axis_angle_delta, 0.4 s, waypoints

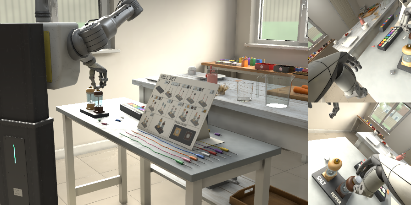R 478 -2 171, 0 0 -100, 96 -30 0, 31, tips 15 27 134, 26 74 135, 7 74 135, -11 43 71. L 702 236 221, -3 -2 -100, -53 84 0, 61, tips 12 -12 134, 25 -89 135, 7 -89 135, -11 -44 71. Base. Camera -1281 -1116 529, 89 39 -22, 40 -92 0

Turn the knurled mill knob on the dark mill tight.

right position: -0.1 0.0 0.0; rotation: 0.33 -0.05 -0.94 0.2; gripper: 2.2; thumb: 0.1 0.4 0.0; index: 0.0 -0.6 0.0; middle: 0.0 -0.4 0.0; ring: 0.0 0.0 0.0
left position: 0.0 -0.1 0.1; rotation: 0.94 -0.33 -0.10 0.1; thumb: 0.0 0.0 0.0; middle: 0.0 0.0 0.0; ring: 0.0 0.0 0.0
base: 0.0 0.0 0.0
